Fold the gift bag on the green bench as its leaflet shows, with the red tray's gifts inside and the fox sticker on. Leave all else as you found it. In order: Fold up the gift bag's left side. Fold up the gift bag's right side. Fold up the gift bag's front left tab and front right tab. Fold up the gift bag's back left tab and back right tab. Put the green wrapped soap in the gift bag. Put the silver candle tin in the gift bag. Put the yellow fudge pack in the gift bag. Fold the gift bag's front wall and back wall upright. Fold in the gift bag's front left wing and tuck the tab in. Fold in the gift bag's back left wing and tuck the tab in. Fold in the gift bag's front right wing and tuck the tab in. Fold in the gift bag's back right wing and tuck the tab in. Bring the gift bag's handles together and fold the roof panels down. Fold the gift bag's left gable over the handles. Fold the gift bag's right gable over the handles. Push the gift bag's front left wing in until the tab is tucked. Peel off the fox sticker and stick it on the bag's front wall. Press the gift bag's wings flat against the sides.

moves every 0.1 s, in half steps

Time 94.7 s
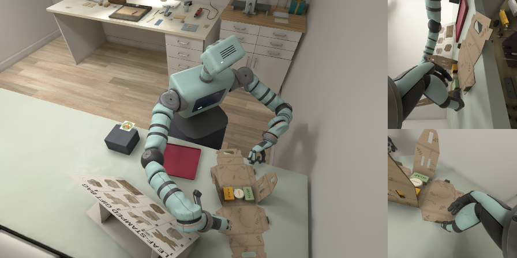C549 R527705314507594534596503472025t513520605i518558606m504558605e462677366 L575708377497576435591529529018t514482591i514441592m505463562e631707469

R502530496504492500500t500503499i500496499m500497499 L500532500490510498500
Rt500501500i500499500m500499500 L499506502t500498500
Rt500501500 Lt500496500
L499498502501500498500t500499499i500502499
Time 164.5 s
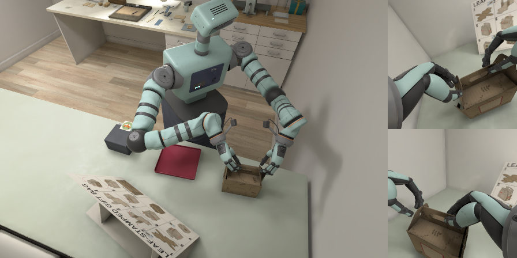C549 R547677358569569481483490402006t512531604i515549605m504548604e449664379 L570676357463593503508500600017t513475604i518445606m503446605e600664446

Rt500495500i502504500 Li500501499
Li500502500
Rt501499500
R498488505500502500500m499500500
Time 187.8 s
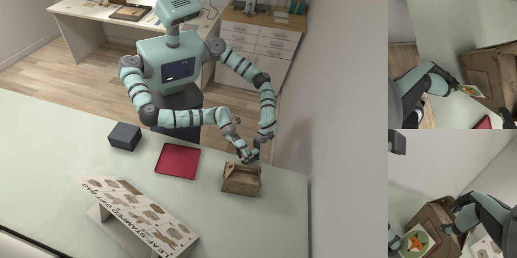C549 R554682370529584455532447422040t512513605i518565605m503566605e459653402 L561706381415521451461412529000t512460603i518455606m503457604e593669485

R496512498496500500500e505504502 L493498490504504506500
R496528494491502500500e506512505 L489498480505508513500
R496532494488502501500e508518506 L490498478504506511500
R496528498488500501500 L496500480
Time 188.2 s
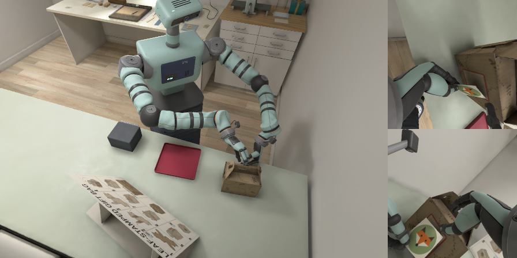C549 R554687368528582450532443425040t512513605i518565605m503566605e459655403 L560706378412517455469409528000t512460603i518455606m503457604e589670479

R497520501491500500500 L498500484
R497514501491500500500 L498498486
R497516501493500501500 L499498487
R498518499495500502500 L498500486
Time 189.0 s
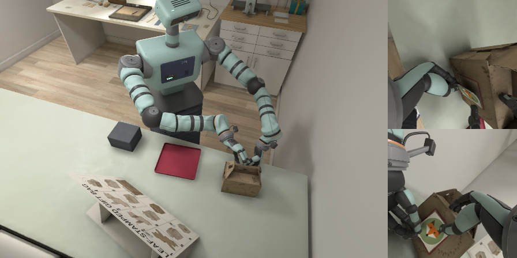C549 R554691369528576441532435431043t512513605i518566605m503570605e461659404 L560706373412517455469409528000t512460603i518455606m503457604e584670474

Rm500491501
Rm500490501
R498512495m501489500 L501500498
Ri500498500
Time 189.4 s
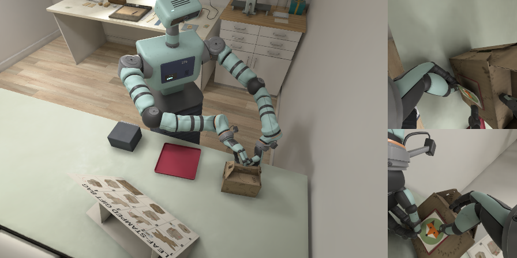C549 R554691369527576441532435432042t512513605i518566605m503569606e461659404 L560707373412517455469409528000t512460603i518455606m503457604e584671473

Rm501489499 L501498498
Rm500488499
hold
Rm500487499
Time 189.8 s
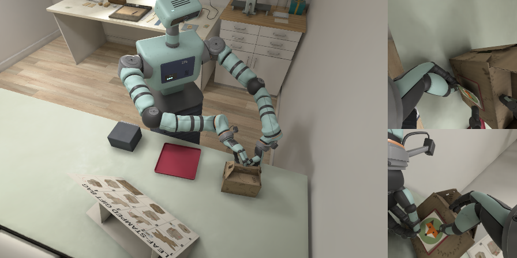C549 R554691369527576441532435432042t512513605i518566605m504569605e461659404 L561707373412517455469409528000t512460603i518455606m503457604e584670473

R499512497499500502500
R499512497489500504500m500486499
R499514497482500505500
R497512497480500506500m500486498
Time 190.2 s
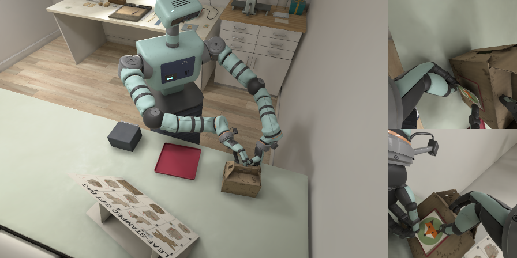C549 R554691368526570433534429439041t512513605i518565605m503567606e462660405 L561707373412517455469409528000t512460603i518455606m503457604e584670473

R497512497480500506500
R497512497478500505500e511506509
R497510497485500504500
R497508497495500502500i500500501m501488497
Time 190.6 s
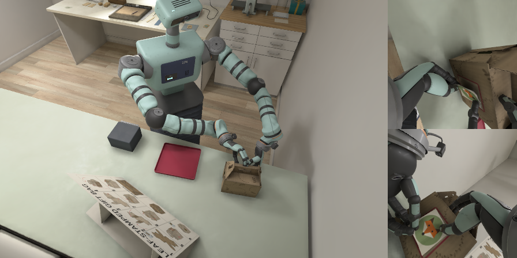C549 R554692368524558422536420452040t513512605i518565605m503565606e463662406 L561707373412517455469409528000t512460603i518455606m503457604e584670474

hold
Rm501489496
Rt499501500
hold
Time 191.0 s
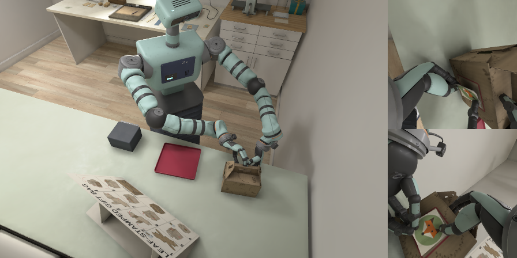C549 R554692368524558422536420452041t513512605i518566606m503565606e463662407 L561707373412517455469409528000t512460603i518455606m503457604e584670474

Rm501489496
R497506497499500502500t499502500i501499499
R495508496492500503500t498502500
R495508496490502502500i501498499m500490497
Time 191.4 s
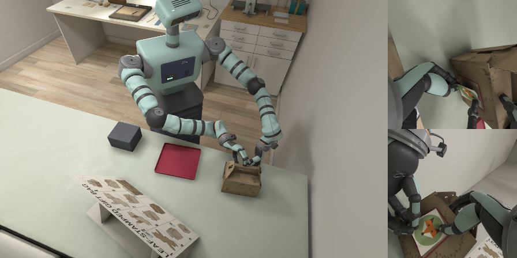C549 R554692367524555420537419455041t514512605i518566605m504564605e464662407 L561707373412517455469409528000t512460602i518455606m503457604e584670474

Rm500491497
Ri500498500
Rt497503499
Rm501492498
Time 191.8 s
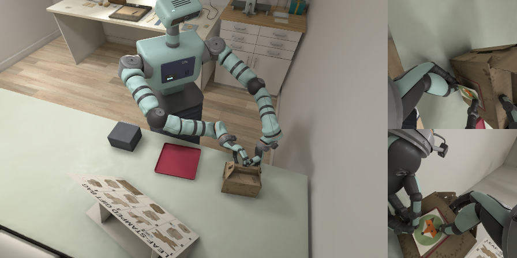C549 R554692367523554419537418456041t514512605i518566605m503564605e464663407 L561707373412517455469409528000t512460602i518455606m503457604e584670474

hold
Ri499498500
R497506497499500502500i499497500m500493498
R497506497495500502500t497504500
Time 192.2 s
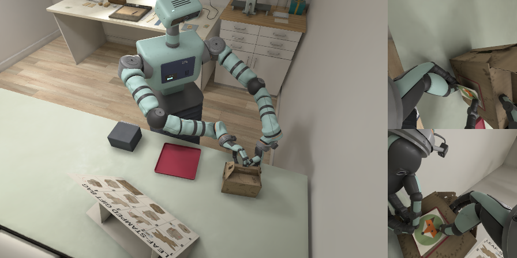C549 R554692367523553418537418457041t513512604i518566605m503564605e464663407 L561707373412517455469409528000t512460602i518455606m503457604e584670474

R495506496494500504500t496504500m501493499
hold
hold
R497504497500498500500m501494499
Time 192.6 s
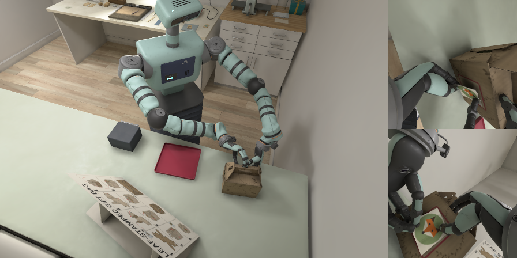C549 R554693367522551417538417459040t514513604i517567605m504565605e465664408 L561707373412517455469409528000t512460603i518455606m503457604e584670473

Ri501496500
hold
Rt496503500i501495499
Ri500495499 Lt500496499i500504499m500501500
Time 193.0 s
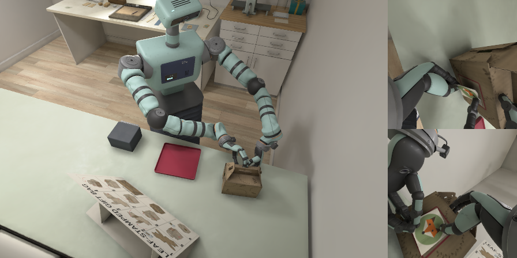C549 R554693367523550417538417460040t513513605i518567606m504565605e464664408 L560707373412517455469409528000t512460603i518455606m503457604e584670473

Rm500495499 Lt500499500i500501500m500501500
Lt500501500i500499500m500499500
Ri500495500 Lt500502500i500498500m500498500
Rt496503499 Lt500502500i500497500m500497500
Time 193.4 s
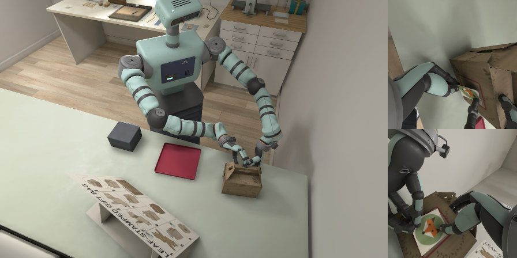C549 R554693367523551417538417460040t513513605i518566605m503565605e464664408 L561707373412517455469409528000t512462603i518455606m503456604e584670474

Lt500503500i500493501m500496500
Ri500494499m501496499 Lt501509500i500489499m500493500
Lt501512501i500491498
Lt501509501i500488497m500496501
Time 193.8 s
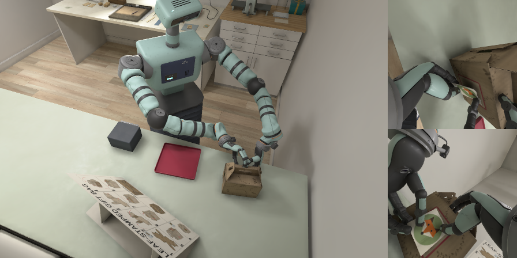C549 R554693367523550417538417460040t512513604i517566605m503565605e464664408 L561707373412517455469409528007t512469603i518449606m503450604e584670474

Li500491497m500498501
L501498503
L505496504i499497499
Rt497503500i501494500m500497500 L508496506i499500500
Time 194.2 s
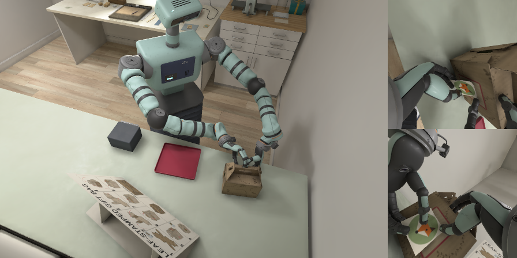C549 R554693367523551417538417460040t512513604i517566605m504565605e464664408 L561706373412517455469409528016t512474604i518442603m503448605e584670474

Ri501493500 L510496507i500502501
L512494508i500504501
L516494509i500504502
L514494508
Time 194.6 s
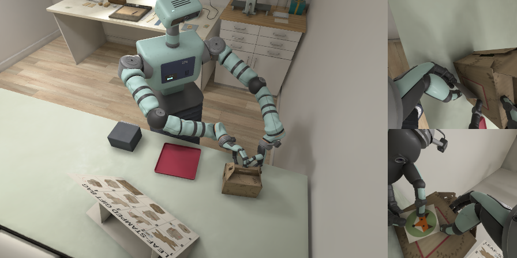C549 R554693367523550417538417460040t511513605i518566606m503565605e464664408 L565706375412517455469409528015t513474604i517445604m503448605e586670475

Rt499502500i500493499 Li500502501
Rm501498500 Li500502501
hold
Ri500493499 Li500502500
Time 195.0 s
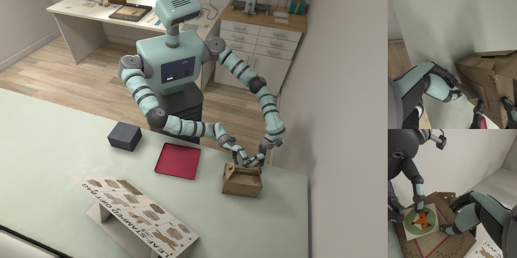C549 R554693367523550417538417460040t512513605i518566605m504565605e464664408 L565706375412517455469409528014t512474604i517447606m503448605e586670476

Rt500502500 L497498501
Rm500499499 Li501501500
hold
hold
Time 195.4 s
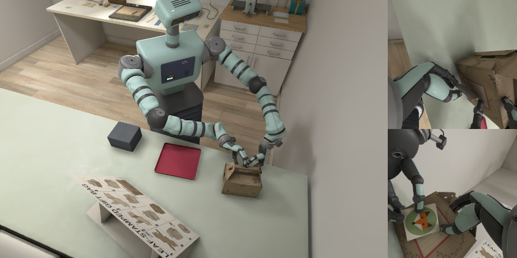C549 R554693367523551417538417460040t512514605i518566605m504565605e464664408 L565706375412517455469409528014t512474604i518448606m503448605e586670476

Ri500492499 L501498503
Rt500501500m499499500 L504500506
L505502509i500500499
R496502498t501501499 L503500508
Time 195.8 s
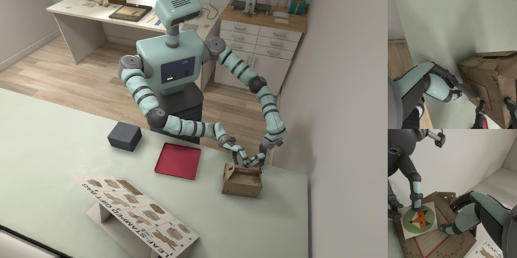C549 R554693367523551417538417460040t512514605i518566605m503565605e464664408 L567706376412517455469409528013t513474604i518448606m503448605e587670477

R497494503502500501500 L499500508502498505500i499499499
R499486508507500499500 L494500508503496508500
R497482507519500497500t500499500m500501500 L491498509502496510500
R495480502528498497500 L490496509503496512500i500499501
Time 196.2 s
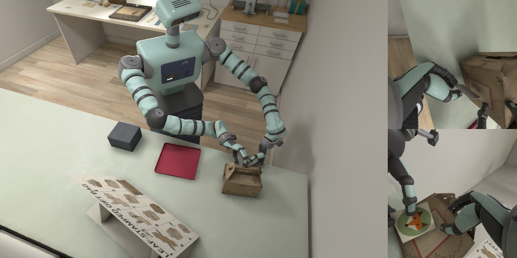C549 R554691368523556421537420454035t513515604i518560605m503564605e463662406 L566707377413513453473407526014t513474604i517447605m503448605e588672479

R496482500530498496500i500499500e486474487 L485496509504494515500
R496482498531498494500i500505501e490474489 L483498510505492518500
R496484498531498494500i500506501e487478490 L481498509508490521500
R495484496531498494500i500505500e487480490 L476496509508490521500m500499500
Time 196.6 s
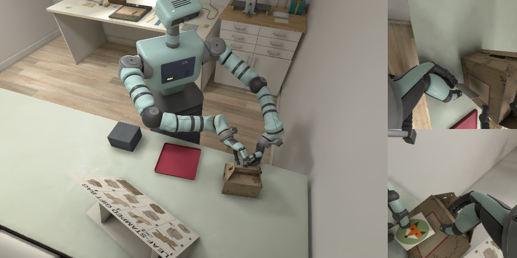C549 R554688368527572436536431437038t512514604i518563605m503565605e460657404 L563706379415503448485403520014t513474604i518447606m503448605e589674481

R495484496531496494500i500503500e487480490 L476496509507490523500i500501500
R497486497531496494500 L477494507507490523500
R495486496532498497500 L477494507507490523500
R495486496530498496500 L480494506505490522500
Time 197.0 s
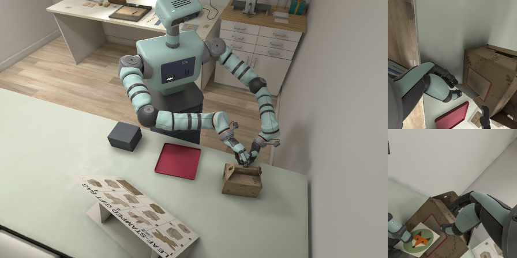C549 R554686367531584456535447423039t512514604i518565605m503565605e457653401 L559706380419492441500401513014t513474604i518447606m503447605e589676484

R496488498517498497500 L487494505503494512500
L494496504
hold
R497498503500500500500
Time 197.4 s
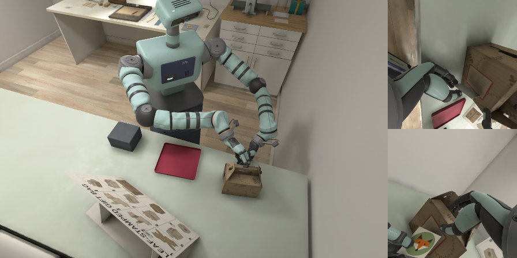C549 R554685367533587463535453419039t512514604i518565605m503565605e456652401 L557705380422488439506401512014t513474604i518448606m503447605e590677485

hold
Li501500499
L497496503
R498496504 L494496504
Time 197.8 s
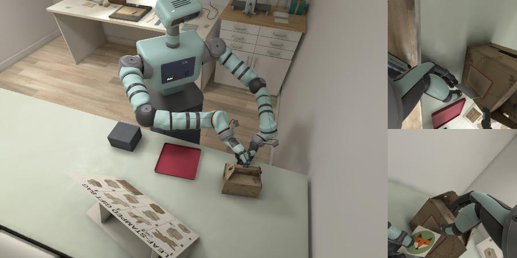C549 R553685367532587463535453419039t512514604i518565605m503565605e456652401 L557705380422488439506401512014t513474604i518448605m503447605e590677485

hold
hold
Li499500501
hold
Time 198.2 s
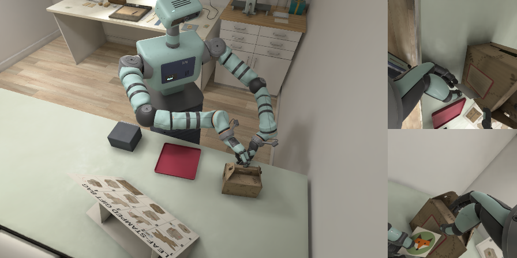C549 R554685368532587463535453419039t512514604i518565605m503565605e456652401 L557705381422488439506401512014t513474604i518447605m503447605e590677485

hold
hold
hold
hold
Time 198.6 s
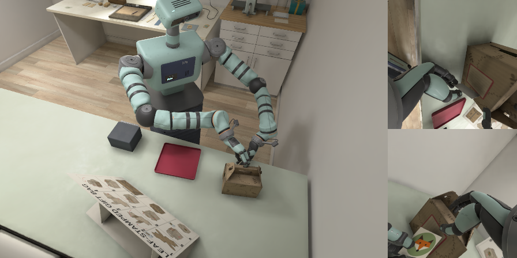C549 R554685368532587463535453419039t512514604i518565605m503565605e456652401 L557705381422488439506401512014t513474604i517448606m503447605e590677485

hold
hold
R497496501502500501500i500499500
R497498497512498503500t500502500 L500494496498504499500
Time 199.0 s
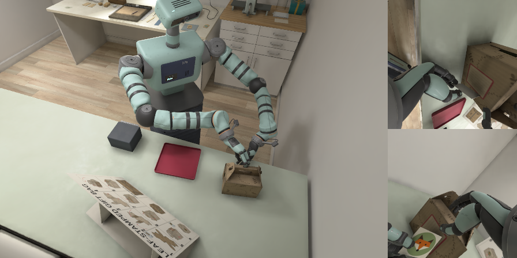C549 R554685368532587464535453419039t512514604i518565605m503565605e456652401 L557705381422488439506401512014t513474604i517448606m503447605e590677485

R496500494519498506500t501508500i500495500m501498500 L502492490496508498500
R495504496511498505500t500501500i500499500m501500500 L503494488497506497500
R496508500498498504500t501507499i500495499m500497500 L504498486i500499499
R497510501490500502500t500498500i500501500m500498500 L507500485
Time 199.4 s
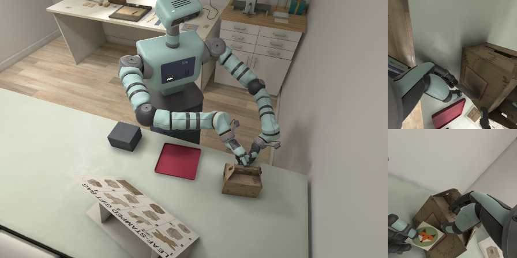C549 R553687367529591471538461416033t513518604i518562605m504564605e456651401 L558705378419488443505401513014t513474604i517448605m503447605e587677481

R498512504486500502500i500501500 L507500485
R498510504486500502500 L505498485
R497512503488500501500e507506503 L501498483t500498499m500501499
R497516501491500500500m500498501 L501500483t501495499i500502500m500502499
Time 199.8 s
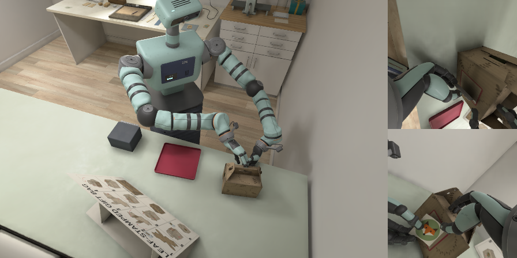C549 R553689367528588461539452421035t513516604i518563605m504565605e457653401 L560705374419488443505401514014t513474604i518447605m503447605e583676476

R498518499493500501500 L501500483t501496499
L500500489
Rm500495501 Lt500499500
L499498497
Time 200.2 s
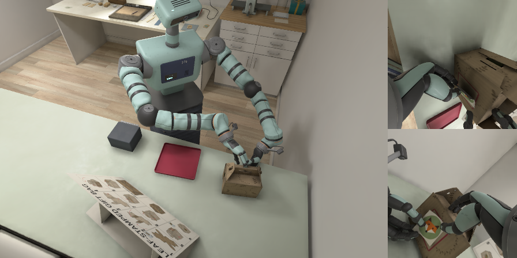C549 R553689367528586456539449423036t513516604i518563605m504566605e457653402 L560705372419488442505401514009t513470603i517449605m503449604e581675473

Rm500494501
R500514496502500501500t500498500i500502500m499496501
R499518497491500500500 L498498499499500493500
R498522499478500499500 L498498499498500486500
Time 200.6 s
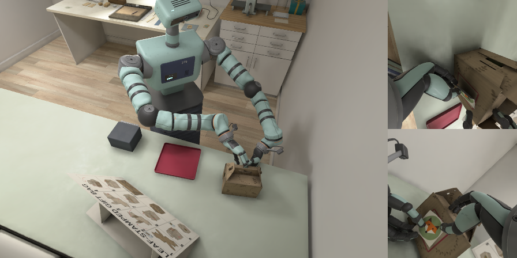C549 R553690367528583452538445426038t513515604i518564605m503566605e458654402 L560706372419490443502401514008t513470603i517449605m503449604e581675473

R499524497474500499500m500496502 L498498499498500484500t500501500
R497522497477500498500 L496496498498500484500i500499500m500499500
R498518495487500499500 Lt500502501m500499501
Rm500494501
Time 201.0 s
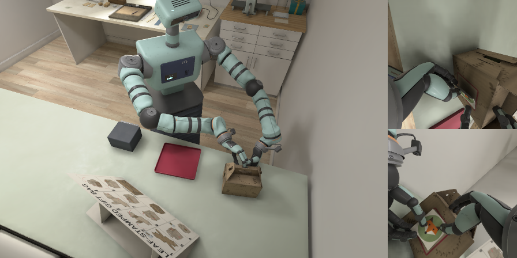C549 R553691367529572437537431438040t513514604i518566605m503567606e458659403 L559705372418497443492401515010t513471604i518448605m503448605e583674474

Lt500499500i500501500
Lt500499500i500501500
Rm501493500
Lt500501500i500499500
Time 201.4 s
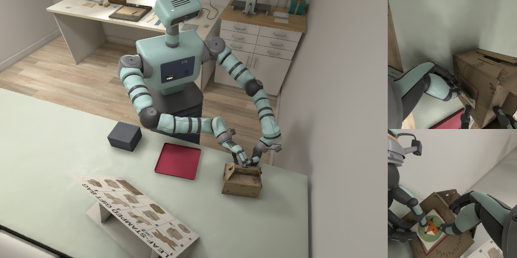C549 R553691367529572437537431438040t513514604i518566605m503567606e458659403 L559706372418497443492401515010t513471604i517449605m503448605e583674474

hold
Lt500502500
R500512496m500492499 L501500498
R500512496504500502500i499499500 L502502496
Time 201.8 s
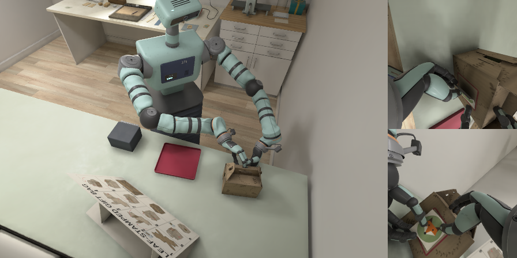C549 R553691367529572437537431438040t513514604i518566605m503567606e458659403 L560706371418497443492401515012t513472604i518448605m503448605e583674474

Lt500499500
Li500501500
hold
Rm501491499
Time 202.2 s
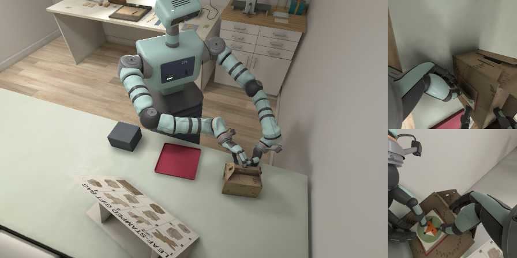C549 R553691367529572437537431438039t513514604i517565605m503567605e459659403 L560706371418497443492401515011t513472604i518448605m503448605e582674473

R498512495499500502500
R498516495489500504500e508504506 L498500499t500501500i500499501
R498518495480500504500m501491499e512508508
R498518495476500505500i501498500m501490499
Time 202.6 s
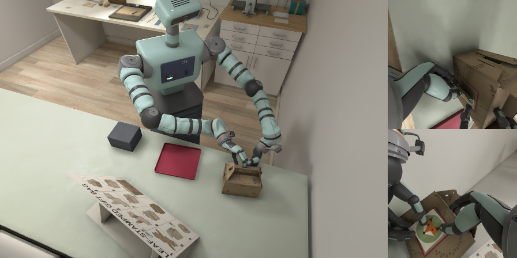C549 R553692367528565430538425446040t513514604i517566605m503566605e460660404 L560706371418497443492401515012t513472604i518448605m503448605e582674473

R498518495476500505500
R499516493476500505500
R499516493478500505500i500497501 Lt500502501m500498500
Rt498501500m500489498
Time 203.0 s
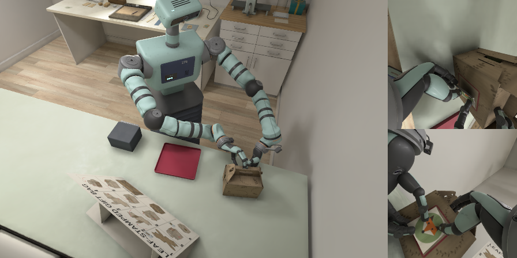C549 R553693366527551418540417462042t515513604i518568606m504567606e462664406 L560706371418498443492401515012t513473604i518447606m503449605e582674473

Ri501494500 Lt500501500
Rt497501500
Ri501492499m501488497 Lm500497501
R498498499500500500500t496501500 Li500500499
